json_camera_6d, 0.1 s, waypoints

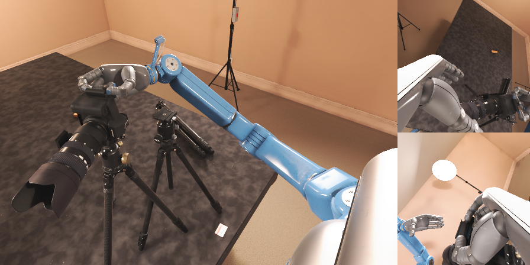R -277 -109 706, -19 58 -79, -98 -13 14, 26, tips 24 34 155, 23 100 156, 9 63 97, -14 57 85, -31 57 77. L -412 4 430, 50 -4 86, 83 -26 -50, 136, tips 21 15 175, 30 -149 177, 6 -149 178, -18 -150 173, -40 -147 146. Camera 1980, 1 -76 -65
{"right": {"position": [-0.277, -0.109, 0.706], "rotation": [0.018, -0.804, -0.595, -0.982, -0.126, 0.141], "gripper": 0.026, "thumb": [0.024, 0.034, 0.155], "index": [0.023, 0.100, 0.156], "middle": [0.009, 0.063, 0.097], "ring": [-0.014, 0.057, 0.085], "little": [-0.031, 0.057, 0.077]}, "left": {"position": [-0.412, 0.004, 0.430], "rotation": [-0.244, -0.965, 0.094, 0.829, -0.258, -0.496], "gripper": 0.136, "thumb": [0.021, 0.015, 0.175], "index": [0.030, -0.149, 0.177], "middle": [0.006, -0.149, 0.178], "ring": [-0.018, -0.150, 0.173], "little": [-0.040, -0.147, 0.146]}}

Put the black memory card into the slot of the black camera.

{"right": {"position": [-0.277, -0.110, 0.707], "rotation": [0.029, -0.803, -0.595, -0.982, -0.135, 0.134], "gripper": 0.027, "thumb": [0.023, 0.033, 0.155], "index": [0.023, 0.100, 0.156], "middle": [0.009, 0.062, 0.104], "ring": [-0.015, 0.057, 0.090], "little": [-0.030, 0.056, 0.081]}, "left": {"position": [-0.413, 0.004, 0.430], "rotation": [-0.244, -0.965, 0.094, 0.829, -0.258, -0.496], "gripper": 0.136, "thumb": [0.021, 0.015, 0.175], "index": [0.030, -0.148, 0.177], "middle": [0.006, -0.149, 0.178], "ring": [-0.018, -0.150, 0.173], "little": [-0.040, -0.147, 0.146]}}
